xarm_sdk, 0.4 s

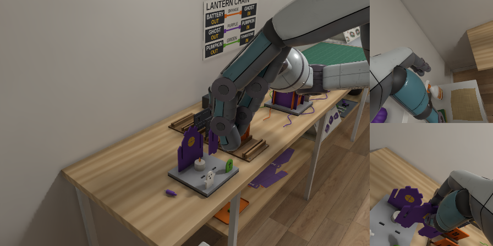R 734 -73 209, 8 -4 -100, 93 -35 9, 0, tips 21 47 153, 29 66 155, 6 67 154. L 504 545 524, 0 0 -100, -100 0 0, 119, tips 21 14 152, 30 -130 154, 6 -130 154. Base. Camera 528 810 667, 31 -83 -47, -94 -34 -2
right.set_servo_cartesian([733.6, -72.8, 209.3, 174.6, 0.7, 69.6])
right.set_gripper_position(0)
right.move_thumb(21.2, 46.8, 152.9)
right.move_index(29.4, 66.3, 154.6)
right.move_middle(5.7, 67.5, 153.7)
left.set_servo_cartesian([503.9, 545.3, 523.8, 179.8, 0.1, -90.0])
left.set_gripper_position(850)
left.move_thumb(21.4, 13.5, 151.9)
left.move_index(29.9, -129.6, 153.6)
left.move_middle(5.8, -130.1, 154.5)
base.move(0.0, 0.0, 0.0)

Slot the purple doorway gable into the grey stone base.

right.set_servo_cartesian([757.3, -21.7, 167.2, 174.7, 0.3, 69.8])
right.move_thumb(23.5, 65.6, 146.3)
right.move_index(29.0, 53.5, 149.4)
right.move_middle(6.0, 62.8, 151.4)
left.set_servo_cartesian([503.5, 545.1, 524.5, 179.9, 0.0, -90.0])
base.move(0.1, 0.0, 0.0)
